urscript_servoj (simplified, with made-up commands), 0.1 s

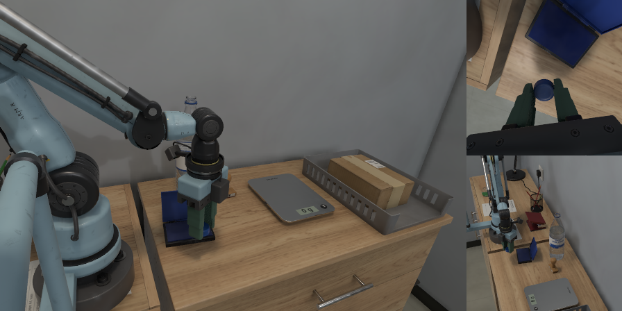R joints 2 -20 127 0 90 52, 212 -8 79, 0 0 -100, 81 59 0, 31. Camera 51 -443 450, 41 81 -42, 91 -41 8
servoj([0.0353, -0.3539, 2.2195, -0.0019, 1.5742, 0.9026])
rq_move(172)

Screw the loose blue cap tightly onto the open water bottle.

servoj([-0.0359, -0.4218, 2.0915, -0.0017, 1.5735, 0.6202])
rq_move(254)
